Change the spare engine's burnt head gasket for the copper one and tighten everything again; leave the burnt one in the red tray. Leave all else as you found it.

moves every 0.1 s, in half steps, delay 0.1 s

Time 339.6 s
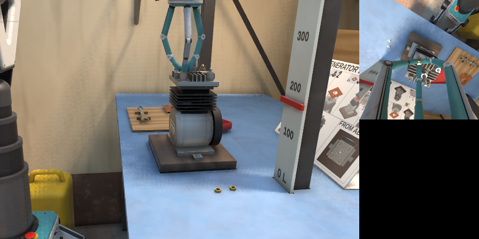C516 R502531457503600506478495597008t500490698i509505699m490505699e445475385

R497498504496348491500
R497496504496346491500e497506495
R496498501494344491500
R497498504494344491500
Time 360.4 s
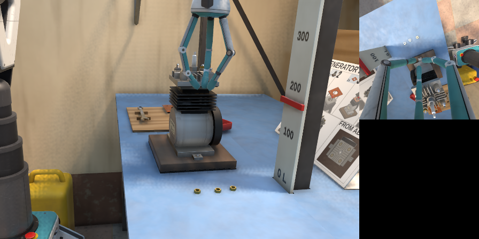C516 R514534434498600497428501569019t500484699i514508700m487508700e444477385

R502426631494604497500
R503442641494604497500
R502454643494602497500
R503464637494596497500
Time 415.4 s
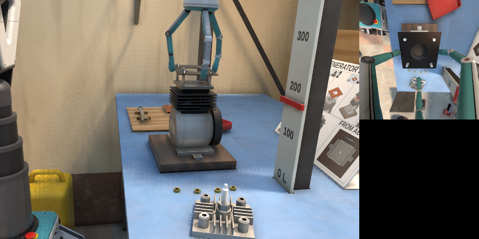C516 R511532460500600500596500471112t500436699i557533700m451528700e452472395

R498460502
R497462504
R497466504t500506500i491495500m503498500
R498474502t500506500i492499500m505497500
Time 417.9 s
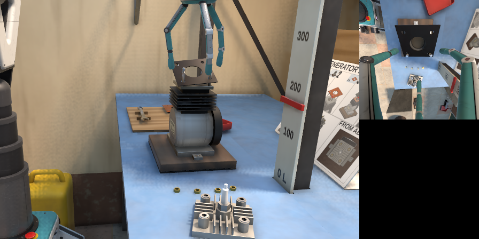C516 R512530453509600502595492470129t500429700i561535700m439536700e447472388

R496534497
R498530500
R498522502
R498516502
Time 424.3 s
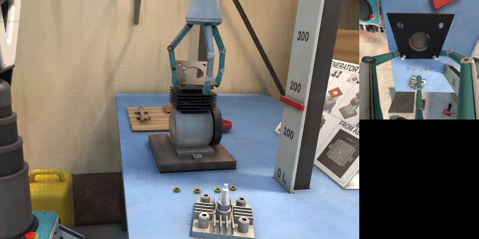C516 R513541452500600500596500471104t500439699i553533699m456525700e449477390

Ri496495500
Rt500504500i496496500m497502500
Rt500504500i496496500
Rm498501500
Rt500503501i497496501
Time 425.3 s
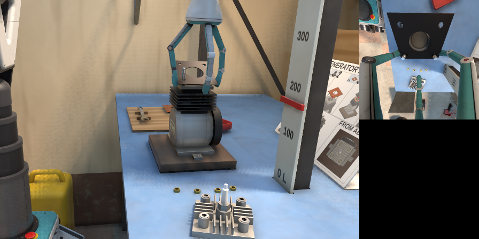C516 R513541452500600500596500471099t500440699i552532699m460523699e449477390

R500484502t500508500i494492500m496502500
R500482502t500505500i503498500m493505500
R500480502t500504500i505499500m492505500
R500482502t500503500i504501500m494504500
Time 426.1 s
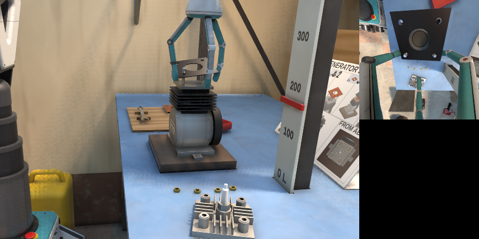C516 R512537451500600500596500471105t500440699i552529699m451528699e449475390

Rt500508500i495497500m504498500
Rt500512500i489494500m510494500
Rt500511500
Rt500508500i496496500m503498500
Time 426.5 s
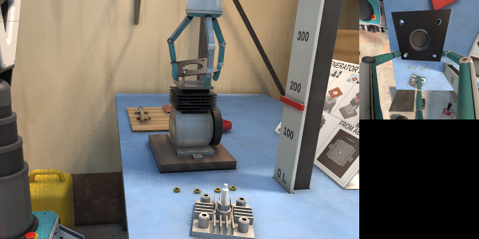C516 R512537451500600500596500471097t500441699i548528699m457525699e449475390

Rt500505500i503498500m496502500
Rt500504500i505499500m494504500
Rt500503500i504500500m494504500
Rt500503500i502501500
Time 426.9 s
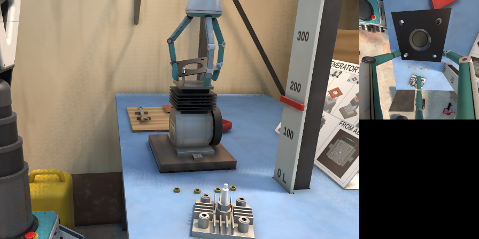C516 R512537451500600500596500471100t500440699i550527699m454527699e449475390

Rt500501500i499500500m500499500
R499496504t500501500m503498500
R499496506t500499500i499500500m502499500
Rt500499500i501500500m500501500
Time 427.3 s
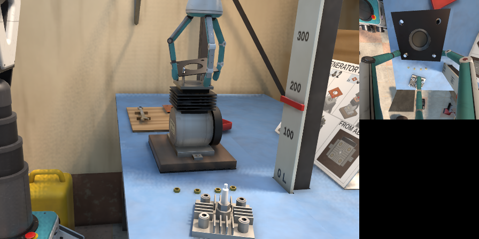C516 R513537451500600500596500471102t500439699i551528699m454526699e449475390

R499496506t500499500i501501500m498501500
R497494504t500499500i502500500
R497494504i502500500
Rt500501500
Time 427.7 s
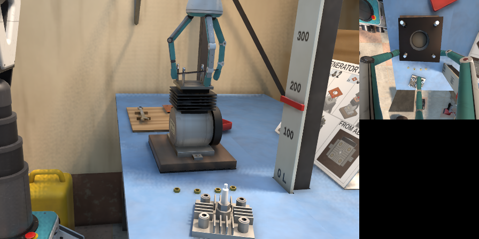C516 R513536452500600500596500471107t500435699i552529699m453527699e449475391

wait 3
Rt500502500
Ri499500500
hold
Rt500502501
Ri500499500
hold
hold
R498500502t500503500
R498504502
R498508502
R498512502
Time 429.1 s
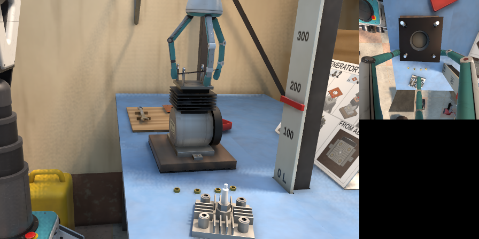C516 R512537452500600500596500471106t500436700i553529699m453527699e449475391

R498516502t500502499
R497516504
R497516504
R498514502t500499500i501501500m497502500
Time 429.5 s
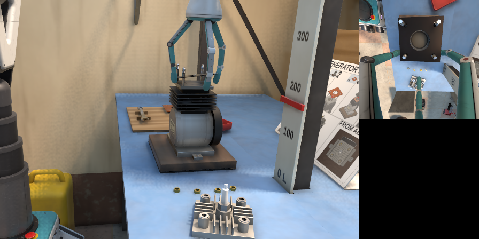C516 R513539452500600500596500471106t500437699i553530699m453527699e449476390

R498512502t500493501i507504500m489507500
Rt500489501i510506500m487508500
R498502502t500490501i509506500
Rt500497500i504503500m496502500
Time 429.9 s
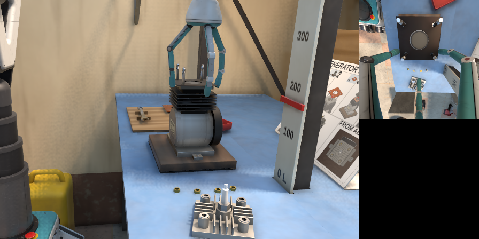C516 R513542452500600500596500471124t500430699i560534700m443533699e449477390

Rt500503500i499500500
R497498504
R497498506
R494496511t500501500i499499500
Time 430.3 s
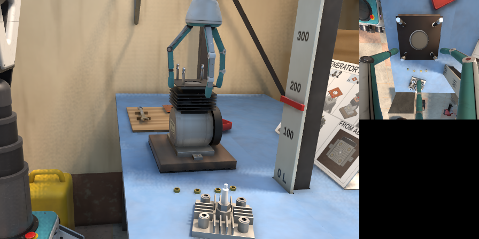C516 R513542452500600500596500471130t500429700i562536700m439535699e449477390

R492496519
R491496525
R491496529
R490498531
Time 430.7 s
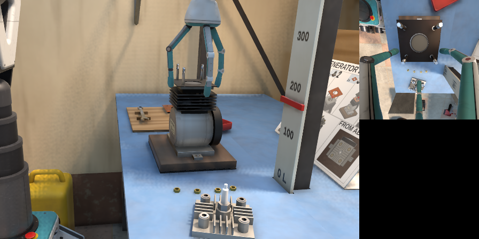C516 R512542454500600500596500470128t500429700i562535699m439535699e450477391

R493498527
R494498523
R495496515
hold
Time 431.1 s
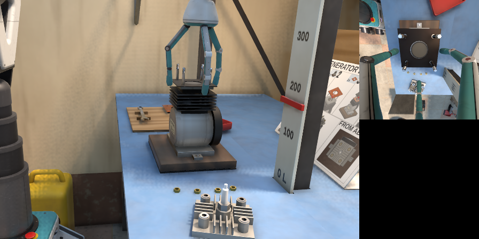C516 R511542458500600500596500471128t500429700i562535699m439535699e451477393

hold
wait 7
Rt500502500i497499500m503498500
Rt500508500i493496500m507496500
Rt500512500i489494500m511494500
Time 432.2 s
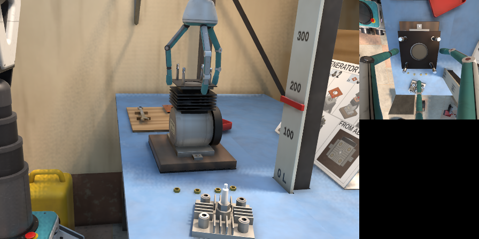C516 R511542459500600500596500471127t500430700i561535699m440535699e451477394

Rt500511500i490494500m509495500
Rt500502500i495496500m503498500
Ri496494501m500500501
hold
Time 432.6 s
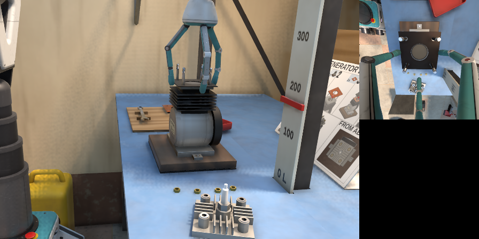C516 R511542459500600500596500471113t500435699i556534699m449529700e451477393

hold
R497494504t500503501
hold
R497492506
hold
R497494504
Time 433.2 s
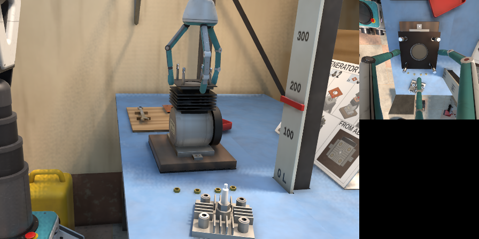C516 R511542459500600500596500471113t500434700i556533700m449530700e452477394

hold
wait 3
Rt500504500i497494500
hold
hold
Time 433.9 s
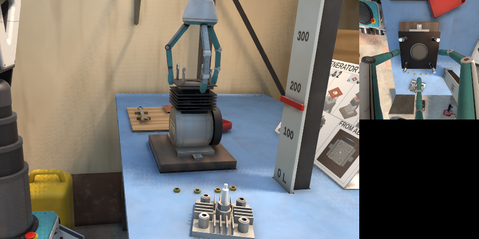C516 R511541460500600500596500471113t500435700i556533700m449530700e452477394

hold
R498498502500498500500
R500500502
R500502502
hold
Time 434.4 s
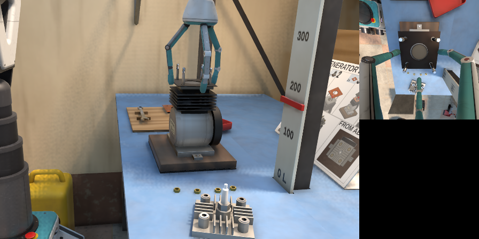C516 R511541460500600500596500471114t500435700i556533700m449530700e452477394

R498500502
hold
R498496502
R498492502
R498486502
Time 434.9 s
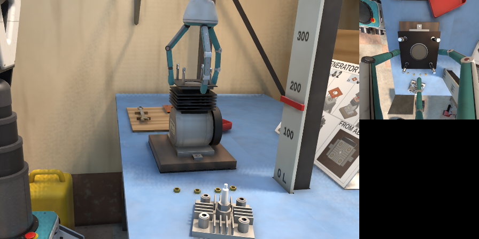C516 R511542460500600500596500471114t500434700i556532700m449530700e452477394

R498482502
R498476502
R496476501
R496476501
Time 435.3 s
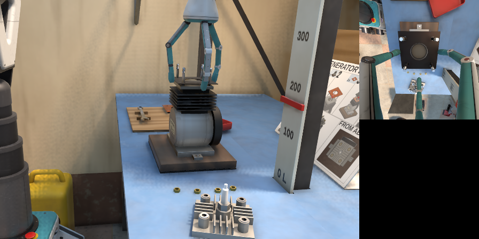C516 R511539459500600500596500471114t500434700i556532700m449530700e452477394

R496480501
R497484504
R497488504
hold
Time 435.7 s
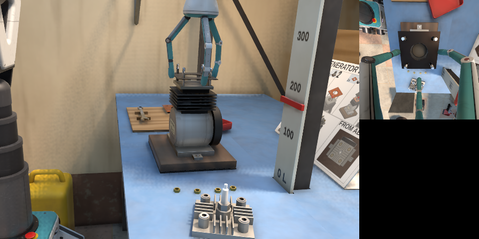C516 R511537459500600500596500471114t500434700i556532700m449530700e452475394

hold
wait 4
R498494500
R498492500
R498490500
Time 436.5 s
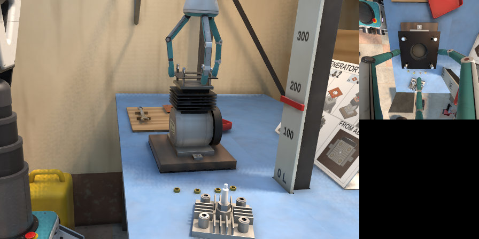C516 R511536459500600500596500471114t500434700i556532700m449530700e452475394

R498488502
hold
hold
hold
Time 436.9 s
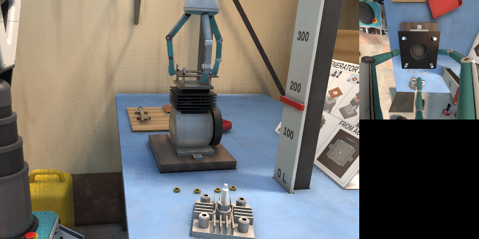C516 R511535459500600500596500471114t500434700i556532700m449530700e452475394

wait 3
R498496502
hold
hold
R498494502
R498490502
R498486502
R498482502
R498482502e496490497
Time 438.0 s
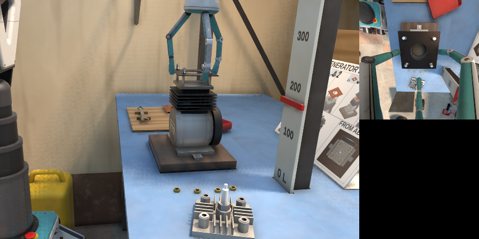C516 R511534459500600500596500471114t500434700i556532700m449530700e452474394

R498480502
R496480501
R496478501
R498476502
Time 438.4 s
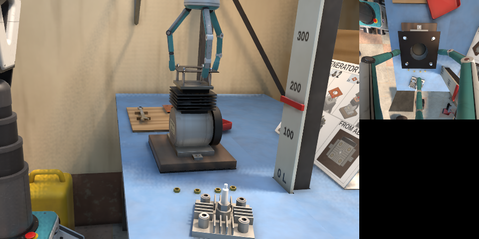C516 R511532459500600500596500471114t500434700i556532700m449530700e452473395

R497476504
R497474504
R498472502
R498470502
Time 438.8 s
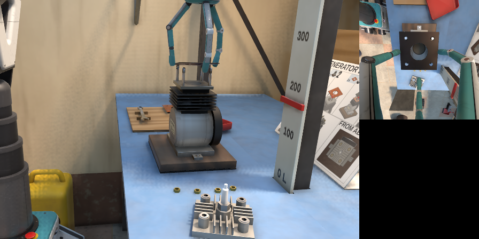C516 R511529459500600500596500471114t500434700i557532700m449530700e452471395

R498472502
R498476502
R498482502
hold
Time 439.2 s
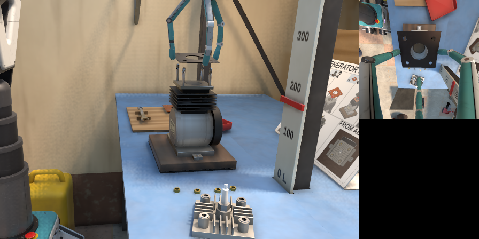C516 R511525459500600500596500471114t500434700i557532700m449530700e452470396

hold
hold
hold
hold
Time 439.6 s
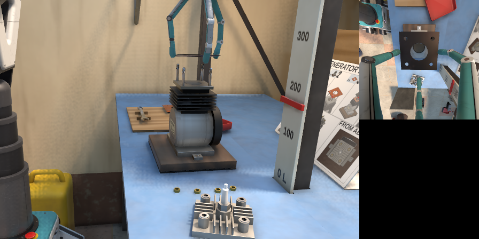C516 R511524459500600500596500471114t500434700i557532700m449530700e452469396

R499496514
R503496529500498500500
R512494557500494500500
R519494585500490500500
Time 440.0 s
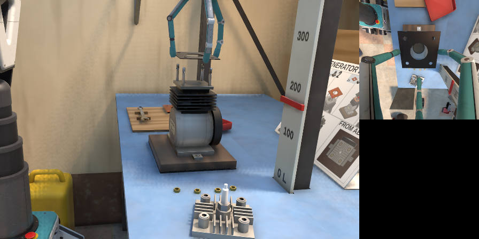C516 R512524461500600500596500472114t500434700i557532700m449530700e453469397

R526494613500486500500
R529494631500486500500
R531492642500484500500
R532494644500484498500
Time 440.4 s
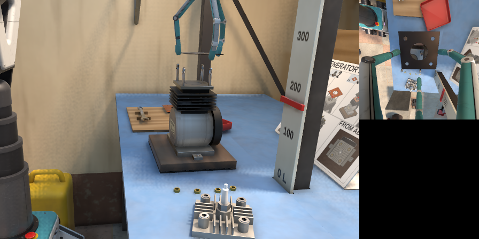C516 R516523476499600500598501478114t500434700i557532700m449530700e460468410

R532498644502484498500
R533508640502484498500
R531536630502484498500
R526566615500482498500
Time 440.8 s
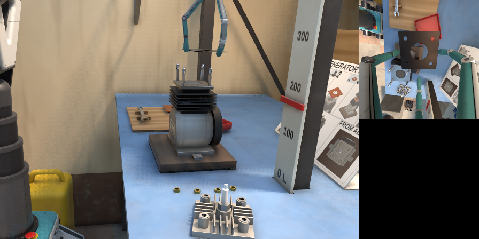C516 R522523499499600500599501487114t500434700i557532700m449530700e467467432

R520598591500482498500
R515616572500484498500
R511630551500484498500
R507636540502484500500
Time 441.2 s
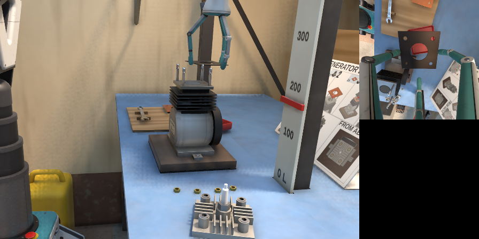C516 R526537516499600500600501496114t500434700i557532700m449530700e469474448

R504640533502484500500
R503640529502484500500
R500632522500486498500
R499616514500490498500
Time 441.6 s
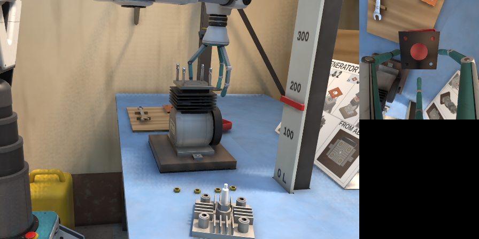C516 R528560522498600500600502505114t500434700i557532700m449530700e470486454

R499588508500494498500
R498560502
R498534500
hold
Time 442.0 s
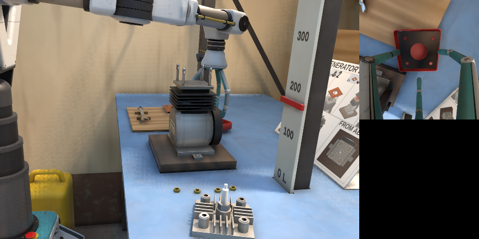C516 R528577523499600500600501510114t500434700i557532700m449530700e469494457

hold
hold
hold
R498496498498498498500
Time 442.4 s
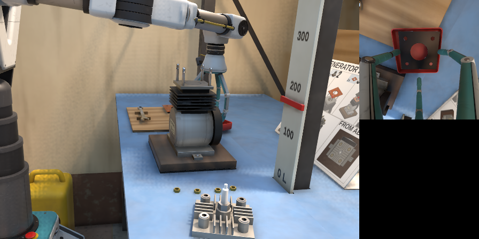C516 R528579523499600500600501510114t500434700i557532700m449530700e469495457

R499498494495496493500
R500506488490494488500
R499518486486494485500
R498526487488496488500
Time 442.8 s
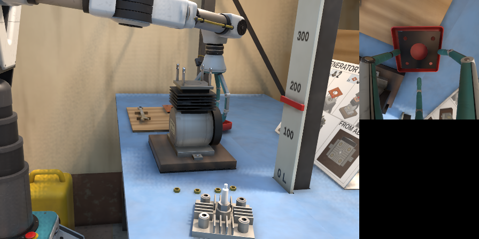C516 R529579522502600498599498512114t500434700i557532700m449530700e469495456

R497530493
R498524498
R498520502498500500500
R498512502
